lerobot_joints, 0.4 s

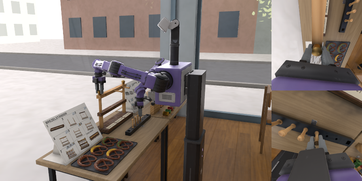R joints 99 47 47 119 59 66 -153, 388 -188 91, 0 0 -100, 50 -87 0, 17. L joints 107 10 69 56 82 103 -88, 618 65 330, 0 0 -100, -99 14 0, 33. Torso joints 826. Base. Camera -391 1602 792, 40 -88 -24, -91 -41 -1
{"right_j1.pos": 98.8, "right_j2.pos": 46.6, "right_j3.pos": 47.5, "right_j4.pos": 118.9, "right_j5.pos": 58.7, "right_j6.pos": 65.6, "right_j7.pos": -153.4, "right_grip.pos": 18, "left_j1.pos": 107.0, "left_j2.pos": 9.6, "left_j3.pos": 68.9, "left_j4.pos": 55.7, "left_j5.pos": 81.9, "left_j6.pos": 102.7, "left_j7.pos": -88.3, "left_grip.pos": 35, "t1.pos": 825.6, "forward.pos": 0.0, "left.pos": 0.0, "turn_left.pos": 0.0}

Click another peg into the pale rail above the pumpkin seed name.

{"right_j1.pos": 102.4, "right_j2.pos": 48.4, "right_j3.pos": 48.1, "right_j4.pos": 121.9, "right_j5.pos": 59.5, "right_j6.pos": 68.2, "right_j7.pos": -154.5, "right_grip.pos": 0, "left_j1.pos": 107.0, "left_j2.pos": 9.6, "left_j3.pos": 68.9, "left_j4.pos": 55.8, "left_j5.pos": 81.9, "left_j6.pos": 102.6, "left_j7.pos": -88.2, "left_grip.pos": 0, "t1.pos": 825.6, "forward.pos": 0.0, "left.pos": 0.0, "turn_left.pos": 0.0}
